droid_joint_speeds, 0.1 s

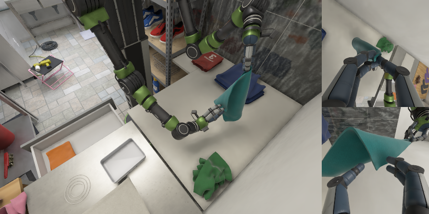R joints -13 20 51 84 -62 -105, 597 112 1060, 19 88 44, -10 -43 90, 49, tips 0 -34 145, 12 33 147, -12 33 147. L joints 13 21 128 57 -97 131, 580 194 1288, 47 -23 -85, 33 -85 41, 0, tips 0 7 145, 12 -6 148, -12 3 144. Torso joints 769. Base. Camera 757 -376 1710, -46 33 -82, 61 80 -2

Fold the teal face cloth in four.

[-0.04, 0.00, 0.10, -0.04, 0.03, 0.11, 0.61, 0.000, 0.000, 0.000, 0.000, 0.000, 0.000, 0.000, 0.000, 0.000, 0.00, 0.00, 0.00, 0.00, 0.00, 0.00, 1.00, 0.000, 0.000, 0.000, 0.000, 0.000, 0.000, 0.000, 0.000, 0.000, 0.000, 0.000, 0.000, 0.00]
